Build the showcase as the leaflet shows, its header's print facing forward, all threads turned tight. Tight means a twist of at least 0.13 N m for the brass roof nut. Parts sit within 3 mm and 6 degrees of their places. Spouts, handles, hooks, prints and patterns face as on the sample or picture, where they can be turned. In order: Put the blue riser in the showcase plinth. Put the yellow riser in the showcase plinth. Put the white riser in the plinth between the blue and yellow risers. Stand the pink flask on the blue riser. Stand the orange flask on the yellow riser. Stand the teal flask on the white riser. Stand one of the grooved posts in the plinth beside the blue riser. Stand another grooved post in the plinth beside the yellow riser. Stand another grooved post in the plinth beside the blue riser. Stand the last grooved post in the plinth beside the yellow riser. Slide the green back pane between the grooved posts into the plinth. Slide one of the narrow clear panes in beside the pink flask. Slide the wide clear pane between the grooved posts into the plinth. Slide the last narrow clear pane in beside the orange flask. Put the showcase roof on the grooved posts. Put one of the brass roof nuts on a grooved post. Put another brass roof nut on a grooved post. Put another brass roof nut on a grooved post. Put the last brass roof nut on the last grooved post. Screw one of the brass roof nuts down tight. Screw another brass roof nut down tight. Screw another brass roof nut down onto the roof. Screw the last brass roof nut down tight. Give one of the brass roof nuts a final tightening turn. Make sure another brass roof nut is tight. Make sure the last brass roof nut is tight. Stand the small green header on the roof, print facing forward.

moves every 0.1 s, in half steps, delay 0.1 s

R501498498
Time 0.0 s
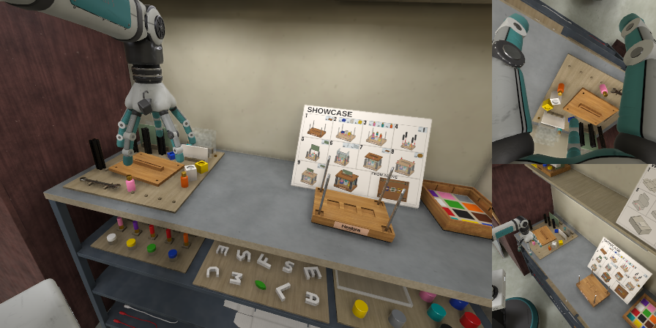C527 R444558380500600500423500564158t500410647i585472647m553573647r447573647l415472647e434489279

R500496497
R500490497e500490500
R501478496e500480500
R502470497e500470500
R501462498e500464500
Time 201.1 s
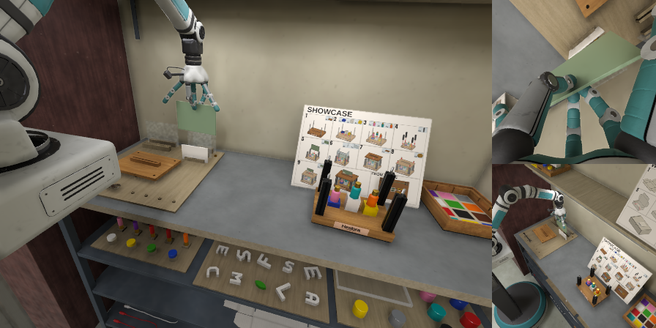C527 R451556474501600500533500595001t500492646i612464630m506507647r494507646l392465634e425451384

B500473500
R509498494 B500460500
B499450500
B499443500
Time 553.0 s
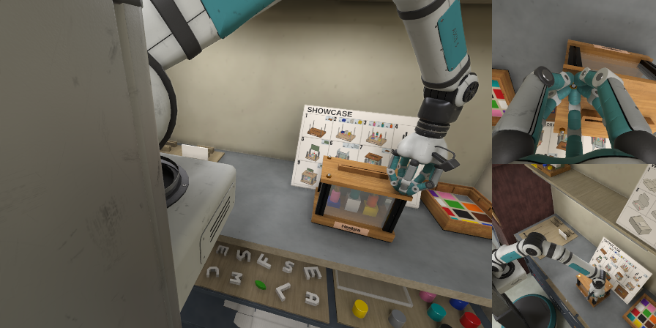C527 R605578374500600500463500593007t500487645i511496645m507508645r494510645l488498646e526461338

R497498498500604500500i487505492m489490491l517500490
R497498498500604500500
R497498498502604501500
R497498498502606501500
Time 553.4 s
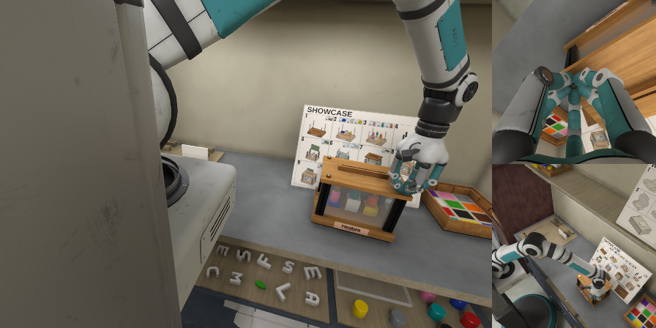C527 R605578374501600500539500592007t500487645i511497645m507509645r494510645l488498646e526461338

R497498498500606500500
R497498498500604500500i486503492r507487491l517499490
R497498498500604500500
R497498498500604500500
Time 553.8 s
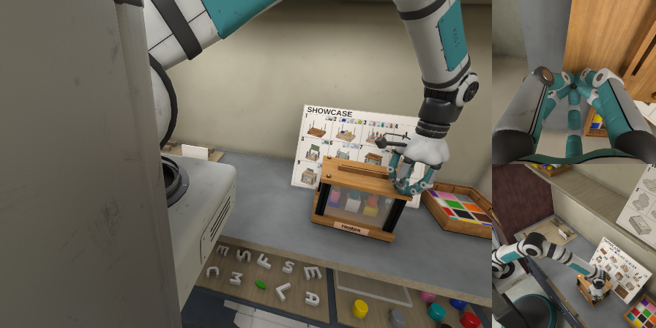C527 R605578374500600500593500537007t500487645i512497645m507509645r494510645l488497646e526461338

R496498499501604498500
R496498499501606498500
R496498499500606500500
R496498499500604500500i486503491m490490491l516502490
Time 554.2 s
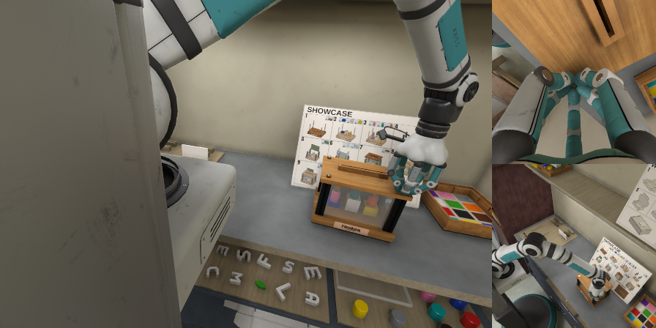C527 R605578374500600500592500461007t500487645i512497645m507509645r493509645l489496646e526461338

R496498499501604498500
R496498499501604498500
R498498499500604500500
R498498499500606500500
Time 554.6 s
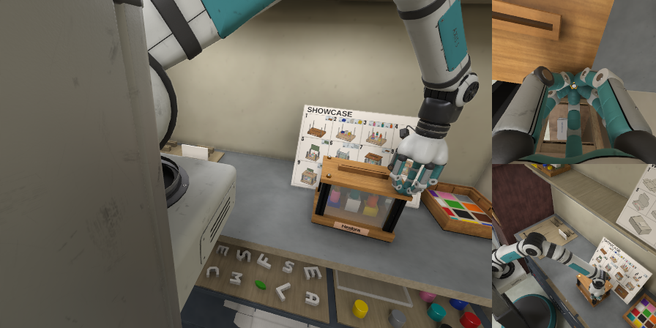C527 R605578374500600500537500407008t500487645i512497645m507509645r493509645l489496645e526461338

R498498499501606498500t500511493i485502491m490489491l517503490
R498498499501604498500
R498498499500604500500
R498496499500604500500t500512493i484503490m489488490r508486490l518502489
